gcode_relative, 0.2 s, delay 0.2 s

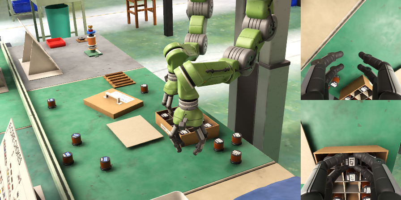R 323 30 46, 0 0 -100, -100 1 0, 10, tips 19 -13 145, 18 14 145, -18 15 145, -18 -14 146. L 457 360 96, 0 0 -100, 71 -71 0, 37, tips 18 26 147, 18 -27 147, -18 -26 147, -18 26 146. Base. Camera 999 1290 779, -37 -83 -43, -90 43 -5

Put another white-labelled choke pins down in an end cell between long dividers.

T1 M100 (thumb) 0.0 -6.1 2.0
T1 M100 (index) 0.0 9.1 3.0
T1 M100 (middle) 0.0 9.1 3.0
T1 M100 (ring) 0.0 -10.1 3.1
